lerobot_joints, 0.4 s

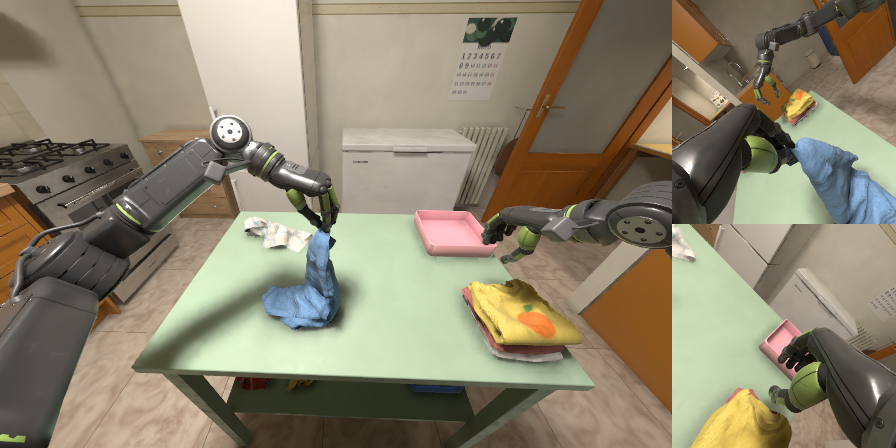R joints 73 81 -56 117 77 -63 24, 477 -336 985, 18 3 -98, 96 23 18, 35, tips 15 22 124, 21 72 125, 4 72 126, -12 72 122, -28 74 110. L joints 86 32 -61 83 124 -78 -46, 469 34 1046, -6 -32 -95, 16 93 -32, 0, tips 14 -42 124, 22 -52 126, 4 -51 127, -12 -47 122, -28 -49 109. Torso joints 322. Base. Camera 110 1 1307, 81 2 -58, 2 -100 0
{"right_j1.pos": 73.0, "right_j2.pos": 80.8, "right_j3.pos": -55.5, "right_j4.pos": 117.0, "right_j5.pos": 76.8, "right_j6.pos": -63.2, "right_j7.pos": 24.0, "right_grip.pos": 36, "right_thumb_x.pos": 15.0, "right_thumb_y.pos": 21.9, "right_thumb_z.pos": 124.0, "right_index_x.pos": 21.2, "right_index_y.pos": 71.6, "right_index_z.pos": 125.1, "right_middle_x.pos": 3.6, "right_middle_y.pos": 71.6, "right_middle_z.pos": 125.5, "right_ring_x.pos": -12.2, "right_ring_y.pos": 72.0, "right_ring_z.pos": 121.9, "right_little_x.pos": -27.9, "right_little_y.pos": 74.2, "right_little_z.pos": 109.6, "left_j1.pos": 85.9, "left_j2.pos": 32.2, "left_j3.pos": -60.6, "left_j4.pos": 82.6, "left_j5.pos": 124.3, "left_j6.pos": -78.2, "left_j7.pos": -46.1, "left_grip.pos": 0, "left_thumb_x.pos": 13.6, "left_thumb_y.pos": -41.5, "left_thumb_z.pos": 124.3, "left_index_x.pos": 22.0, "left_index_y.pos": -52.3, "left_index_z.pos": 126.0, "left_middle_x.pos": 4.3, "left_middle_y.pos": -51.5, "left_middle_z.pos": 127.2, "left_ring_x.pos": -12.2, "left_ring_y.pos": -47.5, "left_ring_z.pos": 121.9, "left_little_x.pos": -27.9, "left_little_y.pos": -49.3, "left_little_z.pos": 109.1, "t1.pos": 322.2, "forward.pos": 0.0, "left.pos": 0.0, "turn_left.pos": 0.0}

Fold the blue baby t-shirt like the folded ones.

{"right_j1.pos": 73.0, "right_j2.pos": 80.8, "right_j3.pos": -55.5, "right_j4.pos": 117.0, "right_j5.pos": 76.8, "right_j6.pos": -63.2, "right_j7.pos": 24.0, "right_grip.pos": 36, "right_thumb_x.pos": 14.9, "right_thumb_y.pos": 22.0, "right_thumb_z.pos": 124.0, "right_index_x.pos": 21.3, "right_index_y.pos": 71.9, "right_index_z.pos": 125.2, "right_middle_x.pos": 3.6, "right_middle_y.pos": 71.7, "right_middle_z.pos": 125.6, "right_ring_x.pos": -12.2, "right_ring_y.pos": 72.2, "right_ring_z.pos": 121.9, "right_little_x.pos": -27.8, "right_little_y.pos": 74.3, "right_little_z.pos": 109.5, "left_j1.pos": 81.7, "left_j2.pos": 28.5, "left_j3.pos": -63.5, "left_j4.pos": 84.5, "left_j5.pos": 118.5, "left_j6.pos": -72.4, "left_j7.pos": -45.1, "left_grip.pos": 0, "left_thumb_x.pos": 20.7, "left_thumb_y.pos": -82.0, "left_thumb_z.pos": 100.2, "left_index_x.pos": 18.9, "left_index_y.pos": -28.2, "left_index_z.pos": 114.1, "left_middle_x.pos": 4.8, "left_middle_y.pos": -36.5, "left_middle_z.pos": 118.2, "left_ring_x.pos": -12.2, "left_ring_y.pos": -47.4, "left_ring_z.pos": 121.9, "left_little_x.pos": -27.8, "left_little_y.pos": -49.3, "left_little_z.pos": 109.1, "t1.pos": 322.2, "forward.pos": 0.0, "left.pos": 0.0, "turn_left.pos": 0.0}
